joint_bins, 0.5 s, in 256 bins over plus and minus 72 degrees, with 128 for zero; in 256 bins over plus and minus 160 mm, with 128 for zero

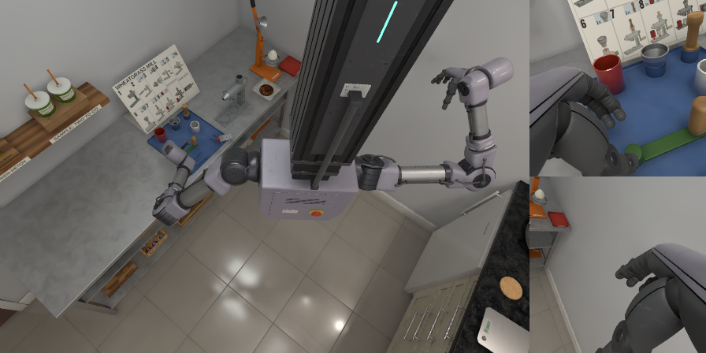R joints 59 95 118 105 -107 30, 314 -486 677, 0 0 -100, 100 0 0, 96, tips 15 -12 123, 26 105 124, 5 106 125, -16 106 122, -40 102 103. L joints -27 47 99 7 -39 91, 394 541 80, 30 -22 -93, -60 -80 0, 40, tips 15 -20 124, 23 -75 125, 5 -74 125, -11 -40 66, -27 -38 60. Torso joints 689. Base. Camera -467 182 1475, 46 -6 -88, 1 -100 7

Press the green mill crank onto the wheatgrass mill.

128 128 128 128 128 128 255 128 128 128 128 128 128 128 128 128 128 128 128 128 128 128 137 115 115 127 133 114 106 128 128 128 128 128 128 128 128 128 128 128 128 128 128 128 128 128 128 128
